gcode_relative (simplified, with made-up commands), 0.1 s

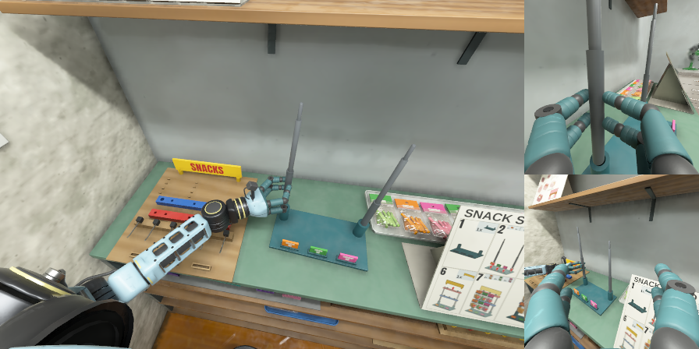R 331 -379 382, 74 67 -5, 67 -74 0, 112, tips 19 -66 131, 19 66 131, -19 66 131, -19 -66 131. L 531 86 172, 65 -76 3, -76 -65 -1, 14, tips 19 -4 123, 19 -35 132, -19 -35 131, -19 -5 120. Base. Head 20 46. Camera 127 26 663, 65 24 -72, 34 -94 0

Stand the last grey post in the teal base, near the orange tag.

T2 G91 G1 X-0.1 Y-0.1 Z-0.7 A0.0 B0.0 C0.0 S0.4
